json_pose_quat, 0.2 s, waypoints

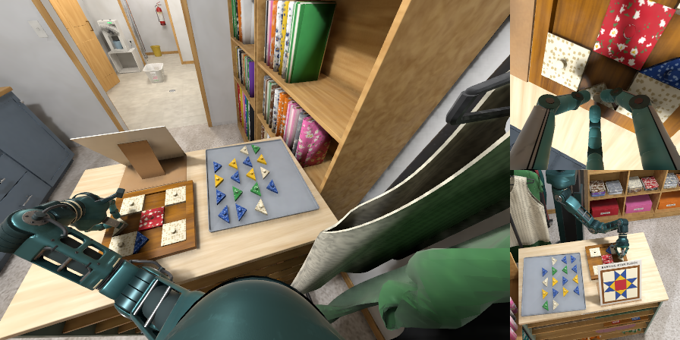R 391 462 893, 24 4 -97, -96 -10 -25, 18, tips 0 -17 151, 16 9 152, -15 9 152. Base. Camera 110 -1 1421, 69 -1 -72, -2 -100 0
{"arm": {"position": [0.391, 0.462, 0.893], "rotation": [0.097, -0.738, 0.663, -0.078], "gripper": 0.018, "thumb": [0.000, -0.017, 0.151], "index": [0.016, 0.009, 0.152], "middle": [-0.015, 0.009, 0.152]}, "base": [0.000, 0.000, 0.000]}

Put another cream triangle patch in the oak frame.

{"arm": {"position": [0.401, 0.451, 0.908], "rotation": [0.094, -0.720, 0.683, -0.080], "gripper": 0.022, "thumb": [0.000, -0.019, 0.152], "index": [0.017, 0.010, 0.153], "middle": [-0.017, 0.009, 0.152]}}
